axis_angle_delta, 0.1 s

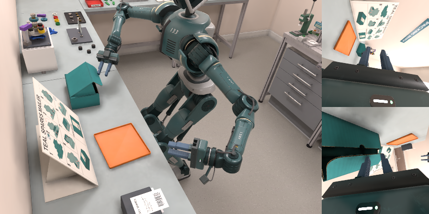R 463 -27 119, 44 75 -49, -87 50 -2, 30. L 316 622 200, 81 -57 -9, 12 1 99, 30. Base. Camera 601 1195 915, -28 -71 -64, -95 31 8

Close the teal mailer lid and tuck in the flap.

right position: 0.0 0.0 0.0; rotation: 0.40 0.78 0.47 0.1
left position: 0.0 0.0 0.0
base: 0.1 0.8 0.0
